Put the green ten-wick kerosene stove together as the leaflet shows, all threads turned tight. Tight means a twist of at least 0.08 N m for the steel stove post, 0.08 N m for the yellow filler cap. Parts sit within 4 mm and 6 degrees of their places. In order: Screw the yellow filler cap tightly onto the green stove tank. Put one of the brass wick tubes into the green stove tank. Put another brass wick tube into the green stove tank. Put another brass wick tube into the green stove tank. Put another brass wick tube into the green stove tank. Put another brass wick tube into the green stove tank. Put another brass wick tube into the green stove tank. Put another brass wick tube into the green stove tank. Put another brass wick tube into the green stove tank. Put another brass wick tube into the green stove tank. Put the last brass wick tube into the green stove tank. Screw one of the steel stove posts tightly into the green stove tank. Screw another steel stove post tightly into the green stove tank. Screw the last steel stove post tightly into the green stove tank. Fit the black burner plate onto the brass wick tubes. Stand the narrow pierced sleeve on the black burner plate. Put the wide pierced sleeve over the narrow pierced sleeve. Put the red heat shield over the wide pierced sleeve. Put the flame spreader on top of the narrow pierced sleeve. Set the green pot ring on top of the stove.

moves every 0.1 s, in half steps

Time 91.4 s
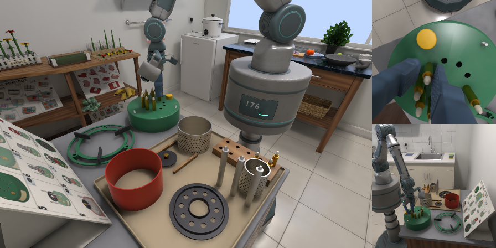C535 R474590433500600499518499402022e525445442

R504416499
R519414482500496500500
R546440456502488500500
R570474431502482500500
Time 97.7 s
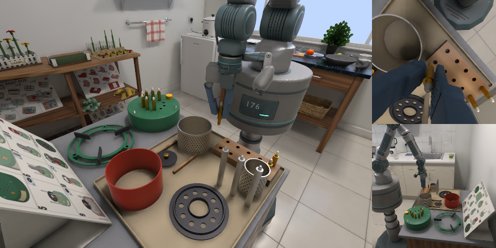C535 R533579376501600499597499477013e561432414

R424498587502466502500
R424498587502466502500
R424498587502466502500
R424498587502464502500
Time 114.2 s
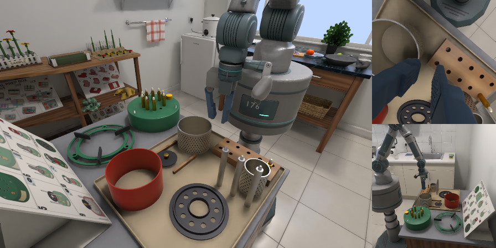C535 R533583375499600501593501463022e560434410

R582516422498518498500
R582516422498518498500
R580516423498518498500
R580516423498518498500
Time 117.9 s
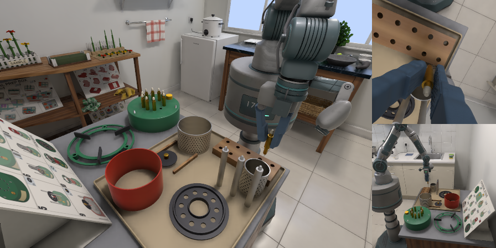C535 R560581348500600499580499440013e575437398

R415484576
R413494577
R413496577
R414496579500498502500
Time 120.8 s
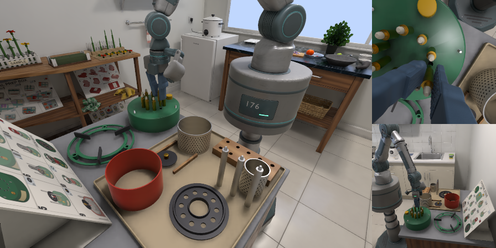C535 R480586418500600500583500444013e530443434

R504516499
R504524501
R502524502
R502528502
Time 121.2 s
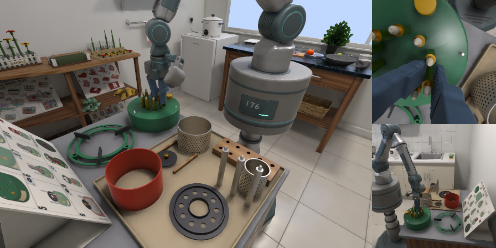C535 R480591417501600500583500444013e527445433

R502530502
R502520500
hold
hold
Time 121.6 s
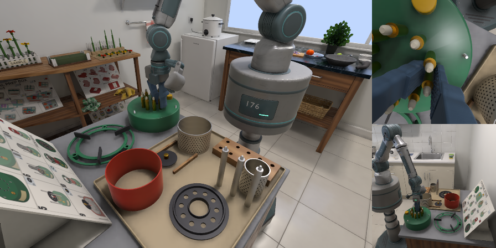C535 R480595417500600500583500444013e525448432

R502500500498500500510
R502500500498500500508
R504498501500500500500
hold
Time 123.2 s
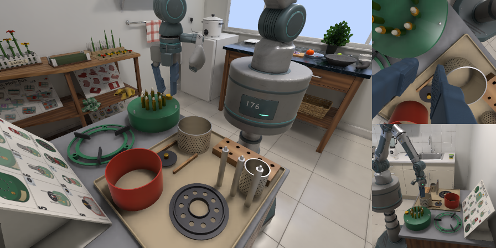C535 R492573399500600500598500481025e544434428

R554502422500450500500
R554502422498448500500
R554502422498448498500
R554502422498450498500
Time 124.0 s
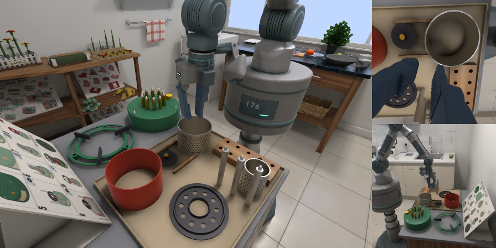C535 R513575366500600501585500552025e553436411

R554500422498450498500
R552502422498448498500
R554502422498448498500
R552502422500450498500
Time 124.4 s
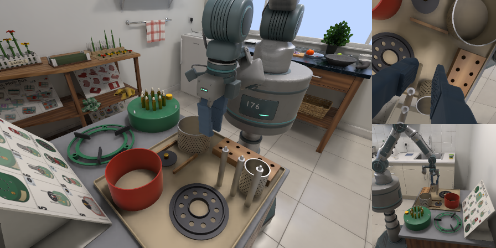C535 R523575352500600500564500577025e558439403

R547500431500456500500
R536502448498466500500
R522498469498480500500
R510498488498492498500
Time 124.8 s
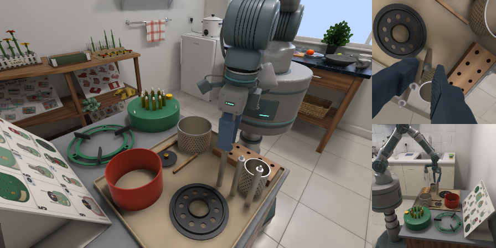C535 R530576340500600501543500590025e562441397

hold
hold
hold
hold
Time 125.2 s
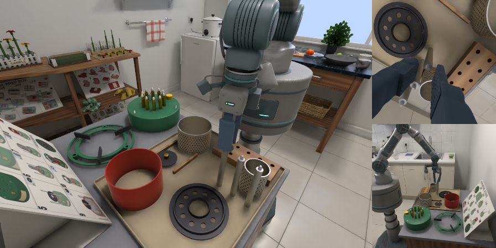C535 R531576340501600500542500591025e561442397

R500514502
R500532502
R500558502
R500570502
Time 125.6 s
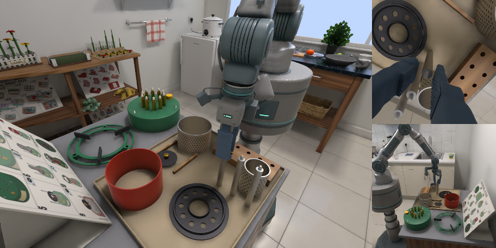C535 R531585340501600500542500591025e559445393

R501570504
R500554502
R500532500
R499514496
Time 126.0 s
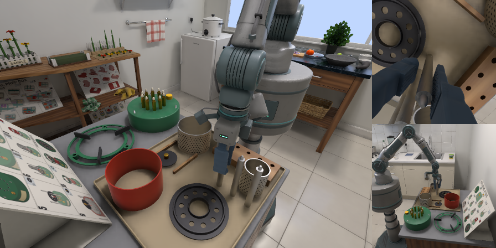C535 R530595339501600500542500591025e556452387

R499502496
hold
R500498502
R500498502500500502484
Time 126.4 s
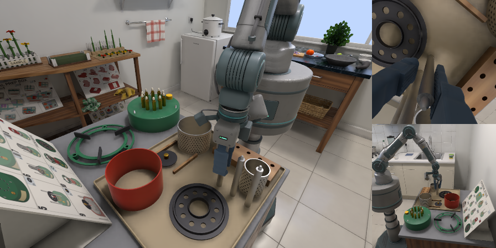C535 R530595339500600500542500591025e556453387

hold
hold
hold
R502494502
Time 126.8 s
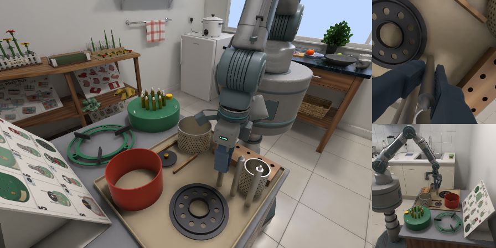C535 R530595339500600500542500591015e556453387

R502480502
R500460502
R501430504
R498406509
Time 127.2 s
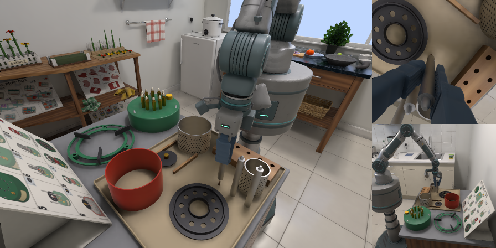C535 R530585339500600500542500591014e558448390

R484406532500498500500
R467424558500496498500
R453448581500496498500
R447466590502494500500
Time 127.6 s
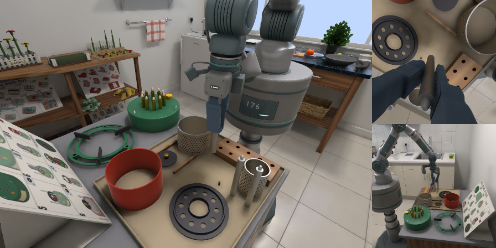C535 R523571352501600499540501592015e559438404

R444478595502494502500
R444480595502494502500
R446482597502494502500
R446482598502494502500
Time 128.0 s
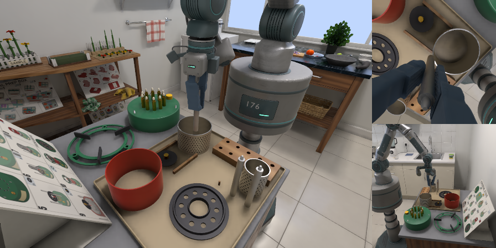C535 R512568368500600499536501593015e556433415

R446482597502494502500
R446482597502494500500
R446482597502494502500
R444482597500496502500
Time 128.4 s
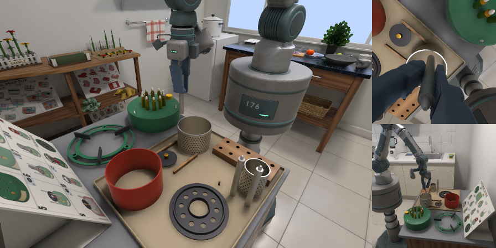C535 R499564391501600499532500595015e553431426

R446482597502496502500
R446482597502494502500
R446482597502494502500
R444482597502494502500
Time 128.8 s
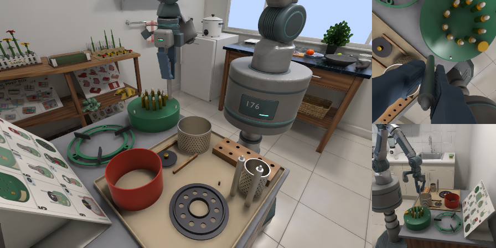C535 R489562408501600499528501596014e550430435

R444482595502494502500
R446482595502494502500
R444482597502494502500
R446484597502494502500
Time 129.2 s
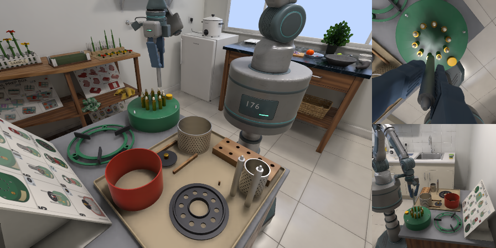C535 R476558430500600500524500597014e546430443

R444494597500494502500
R447510592500494502500
R456542576
R470568555502498502500
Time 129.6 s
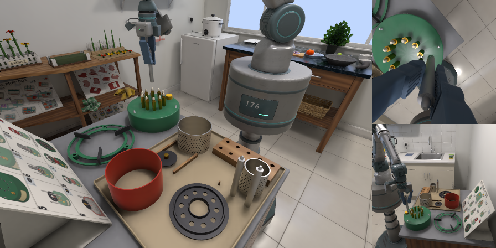C535 R466563447500600499520501598015e538434450

R486568529
R494550511502498502500
R500524502
hold
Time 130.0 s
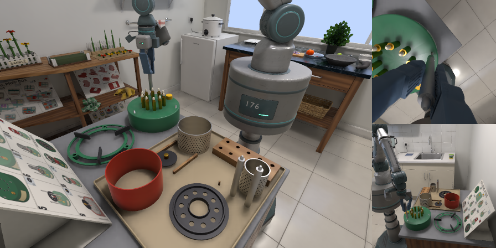C535 R464572449500600500519500598015e531440451

R502498502
hold
hold
R496500503
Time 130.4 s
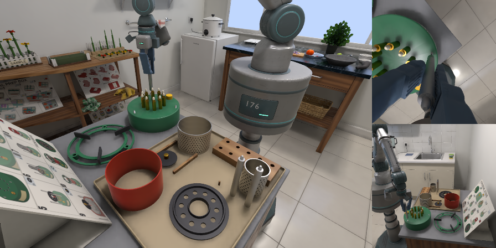C535 R464572450500600500520500598015e531440451

R493502504
R495508503
R498514500
R502516502
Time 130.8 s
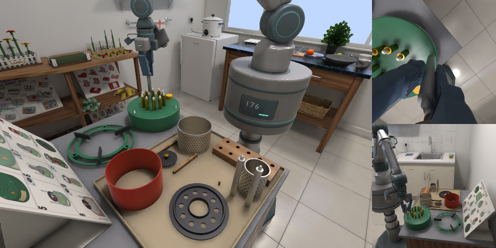C535 R462575450500600500520500598015e529441452

R504512501
R504508501
R502506500
R502504500
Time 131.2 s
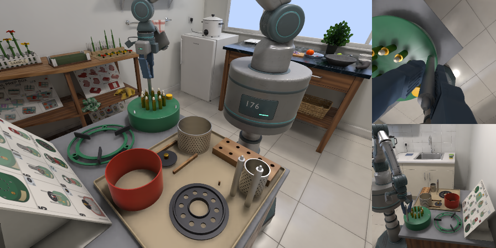C535 R463577450500600500520500598014e527443452

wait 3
R502496502
hold
hold
R502496502
hold
hold
R502502502
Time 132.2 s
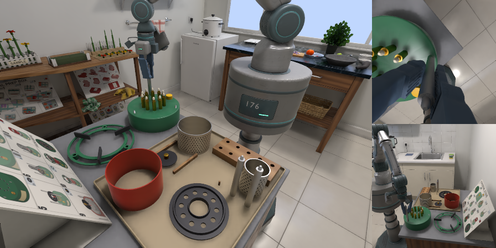C535 R462577450500600500520500598014e527443452

R504506501
R504506501
R502502502500508500500
R506502501500546500500
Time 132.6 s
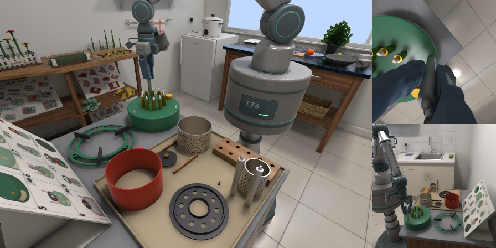C535 R463578450500600500521500598015e526443452

R508504498500590500500
R508504498500612500500
R507504496500616500500
R507504495500618500500
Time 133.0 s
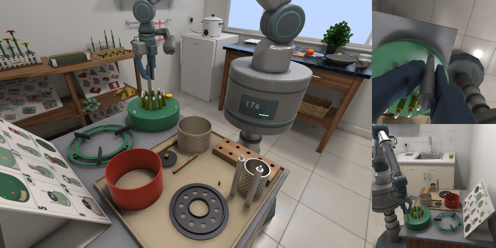C535 R464578449500600500573500568014e527443451

R505504495500618500500
R505504495500618500500
R503504495500618500500
R501504496498618500500
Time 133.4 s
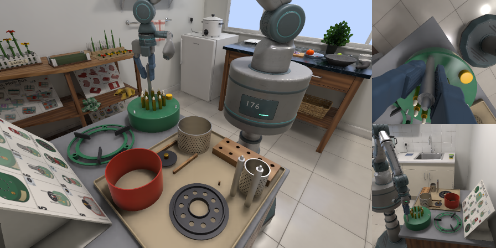C535 R464578448500600501598500481014e527443450

R501504496498616500500
R499504496498616500500
R497504496498618500500
R498504498498618500500
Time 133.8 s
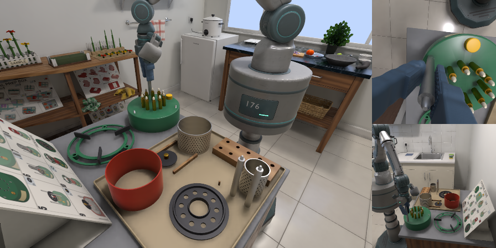C535 R463578447500600500552500415014e526443450

R498504498500618500500
R496504501500618502500
R496504503500618502500
R497504505500618502500
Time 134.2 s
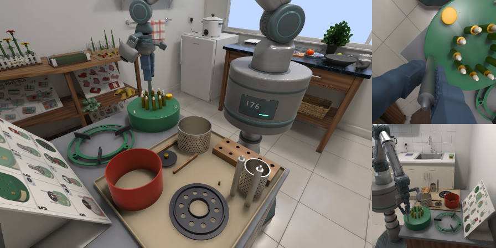C535 R462578446501600500471500404014e525444450

R497504505500616502500
R499504506500616502500
R500504508500618502500
R502504508500618502500
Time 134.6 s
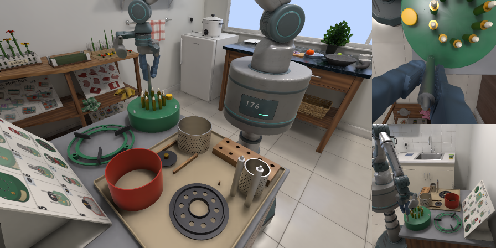C535 R460578447500600500410500457014e525444450

R502504508502618500500
R504504507502618500500
R505504507502618502500
R505504507502616500500
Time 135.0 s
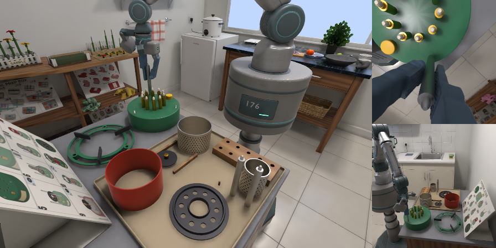C535 R461578449500600499407500538014e525444451

R507504507502616500500
R509504506502618500500
R509504504502610500500
R507504503502572500500
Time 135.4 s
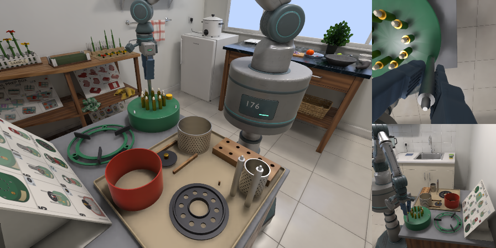C535 R462578450500600500464500593014e526444452

hold
hold
hold
R502504502500502500510
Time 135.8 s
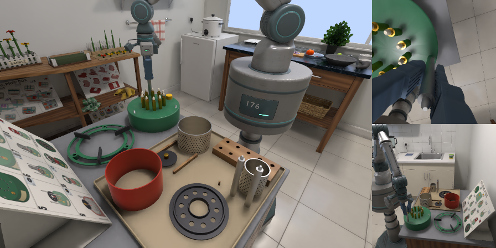C535 R462578450500600500476500597014e526444452

hold
hold
R504498501502500500500
R505494503502486500500
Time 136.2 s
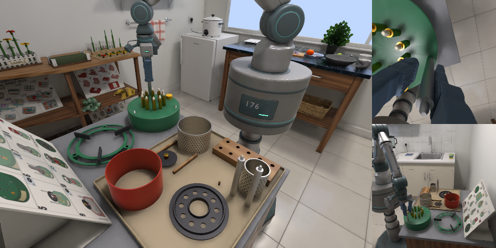C535 R462579450500600500476500597025e525444452

R499490504500464500500
R495490505500436500500
R494494501500406500500
R495498495500386500500
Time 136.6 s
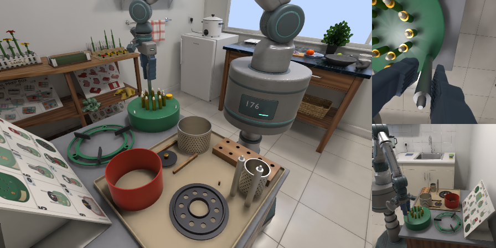C535 R460578450500600500430500571025e525444452

R494498491498378500500
R498498488498378500500
R500498490500378500500
R504496489500378500500
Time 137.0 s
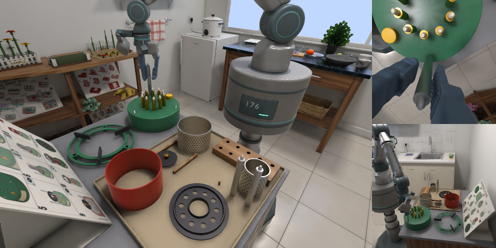C535 R459578448501600501400501492025e524445451

R506496489498378500500
R508498490498378500500
R511498492498378500500
R513498493500378500500
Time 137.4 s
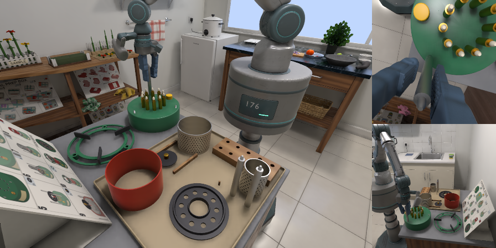C535 R461578446501600500443500418025e525444450

R513496495500378500500
R512496500498378500500
R513496502498378500500
R515498505500378500500
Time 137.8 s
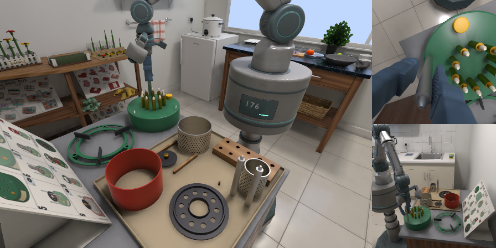C535 R463578445500600500516500401025e526443449

R515498505500378500500
R512498508500378500500
R510498510500378500500
R506498511500378500500
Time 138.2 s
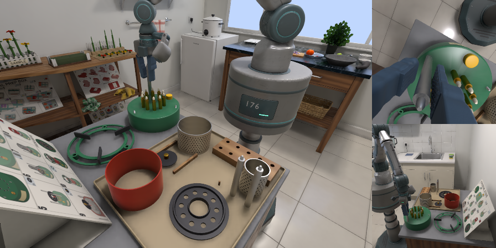C535 R465579447499600500591500459025e527442450

R500496512500378498500
R498496511500406498484
R499498504500452500500
hold
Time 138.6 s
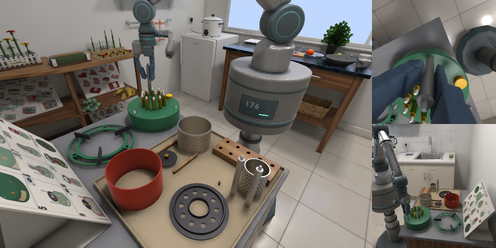C535 R464578449500600500599500512015e527443451

hold
hold
hold
R504498499500524500500
R503498495500568500500
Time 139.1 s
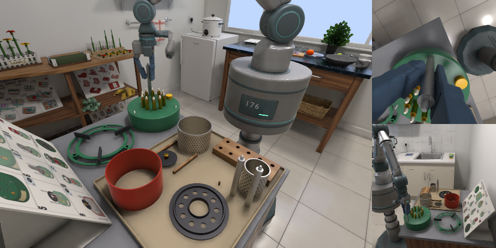C535 R464578448500600500600500506015e527443451

R501498494500604500500
R501498494500616500500
R499498494500616500500
R497498496500616500500
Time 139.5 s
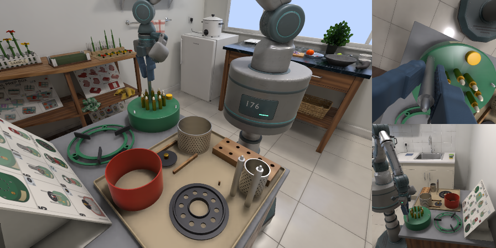C535 R464578447500600500575500434015e527443450

R495498497500616500500
R496498499500616500500
R496498501500616500500
R494498501500616500500
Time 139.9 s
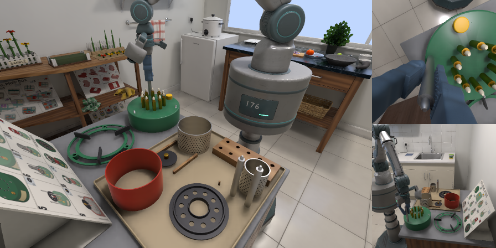C535 R462578446500600500502500400015e526444450

R495498503500616502500
R497498505500616502500
R497498507500616502500
R498498509500616502500
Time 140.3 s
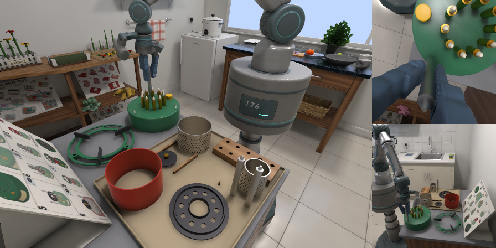C535 R461578447500600500427500432015e525444450

R500498508500616500500
R502498510502616500500
R504498509502616500500
R504498509502616500500
